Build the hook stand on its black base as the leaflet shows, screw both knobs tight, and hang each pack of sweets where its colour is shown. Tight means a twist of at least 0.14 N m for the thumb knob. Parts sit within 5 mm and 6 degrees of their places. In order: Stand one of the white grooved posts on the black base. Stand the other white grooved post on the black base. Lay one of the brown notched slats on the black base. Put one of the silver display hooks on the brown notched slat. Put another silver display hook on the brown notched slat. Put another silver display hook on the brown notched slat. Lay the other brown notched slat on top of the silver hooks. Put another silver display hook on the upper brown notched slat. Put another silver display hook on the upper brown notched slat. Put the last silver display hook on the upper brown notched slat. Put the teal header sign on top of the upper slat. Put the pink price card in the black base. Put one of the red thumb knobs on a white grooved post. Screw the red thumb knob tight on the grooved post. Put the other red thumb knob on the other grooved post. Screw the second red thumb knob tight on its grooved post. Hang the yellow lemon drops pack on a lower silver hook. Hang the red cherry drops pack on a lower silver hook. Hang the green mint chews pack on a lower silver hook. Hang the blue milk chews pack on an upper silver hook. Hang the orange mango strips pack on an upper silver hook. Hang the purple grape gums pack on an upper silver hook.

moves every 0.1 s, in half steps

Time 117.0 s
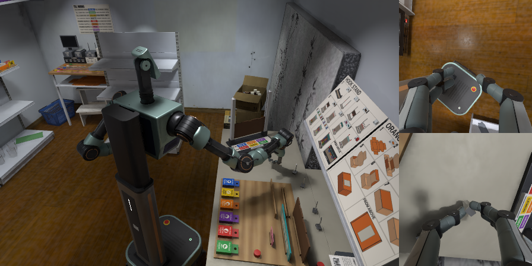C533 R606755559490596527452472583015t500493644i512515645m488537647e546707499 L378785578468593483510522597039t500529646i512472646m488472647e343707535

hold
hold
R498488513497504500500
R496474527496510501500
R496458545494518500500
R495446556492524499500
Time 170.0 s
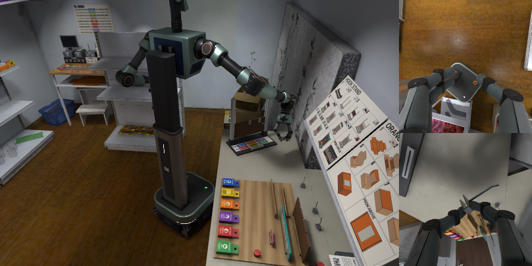C533 R621727583485590459590495456015t500494644i512514645m488537647e569636575 L408730703468593482510522597039t500529646i512472646m488472647e373654659

R496472501e494480505 L497474503e504464499
hold
L498498501
hold
R500494500
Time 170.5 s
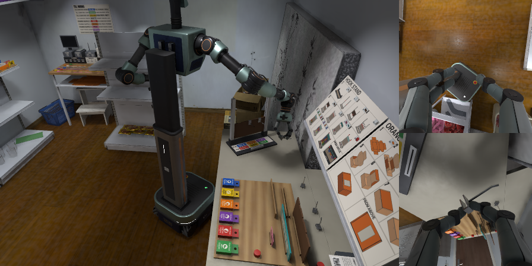C533 R621725583485590459590495456015t500494644i512514645m488537647e568633576 L408728703468593482510522597039t500529646i512472646m488472647e374649659

hold
R495498504
R482502510497504500500
R466504516497510500500
R444508526496518501500
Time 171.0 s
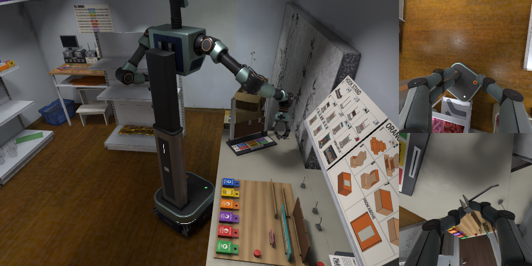C533 R616726585483589458588494452015t500494644i512514645m488537647e567634575 L408728703468593482510522597039t500529646i512472646m488472647e374649659

R426508539494524500500
R409504553493530498500
R406496559493532495500
R404488563493536495500
R406480569492542494500
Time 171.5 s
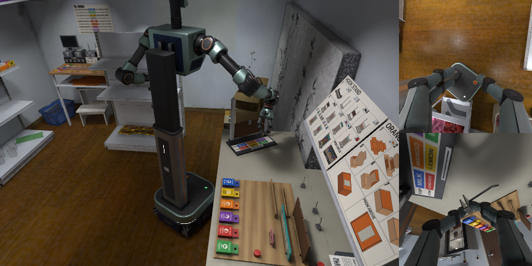C533 R592726600474588459570487430015t500494644i512514645m488537647e563635572 L408728703468593482510522597039t500529646i512472646m488472647e374649659

R413474574494548492500
R415470577492554491500
R418470580489562493500
R427472580489568496500
R435476575487568500500
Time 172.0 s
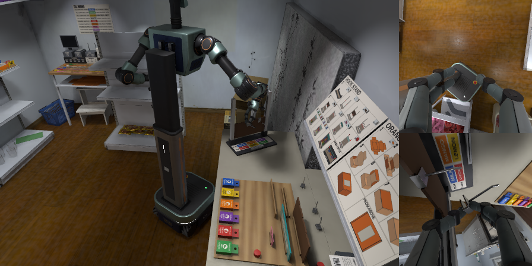C533 R571719621460586469523477405015t500494644i512514645m488537647e559641573 L408728703468593482510522597039t500529646i512472646m488472647e374649659

R446482566485562504500
R460488555490550506500
R471492540491536505500
R484494521495520504500
R494496508
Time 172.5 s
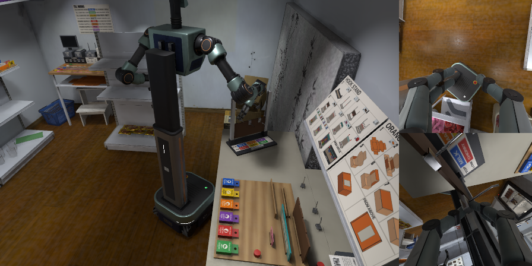C533 R563716632448582478491469405015t500494644i512514645m488537647e555650578 L408728703468593482510522597039t500529646i512472646m488472647e374649659

R498498501500502500500
hold
hold
R498500501
R499504498
R499508498
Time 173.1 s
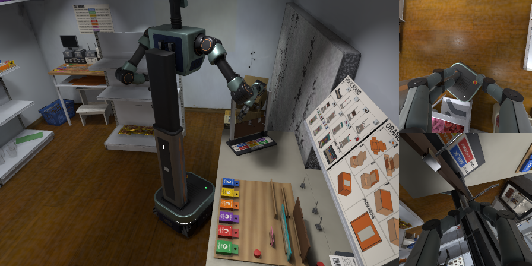C533 R563717632448582478491469405015t500494644i512514645m488537647e555650578 L408728703468593482510522597039t500529646i512472646m488472647e373649659

R499510498499502498500
R499510498
R499510496499500498500
R497508497499500498500
R499510498
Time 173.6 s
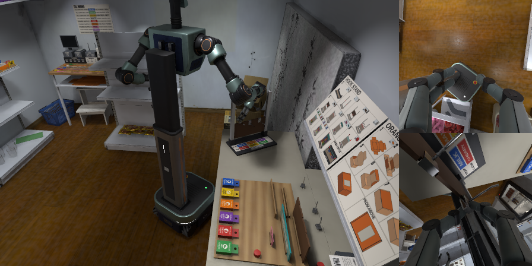C533 R563720631448583478490468406015t500494644i512514645m488537647e553652579 L408728703468593482510522597039t500529646i512472646m488472647e373649659

R500510500
R498508501
hold
R498500504
R497500505
